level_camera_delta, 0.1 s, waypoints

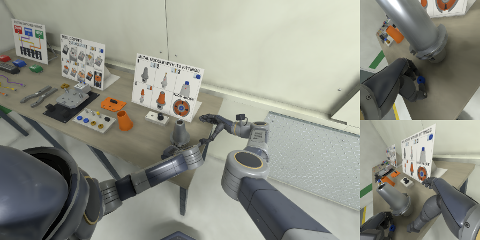R 112 583 464, -84 53 -11, -13 0 99, 96, tips 15 -21 118, 21 115 119, 4 116 120, -13 116 116, -28 113 96. L -27 695 360, 0 100 0, 69 0 -73, 13, tips 17 -27 107, 17 -67 108, 6 -43 74, -10 -40 66, -21 -39 60. Base. Head 23 48. Camera 698, 0 75 67, 100 0 0

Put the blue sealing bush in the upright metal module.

R499500501t500499500i500500500m500500500r500499500l500500500 L500503500500501500497t500499500i500503500m500500500r500500500l500500500 B501500500 E498498
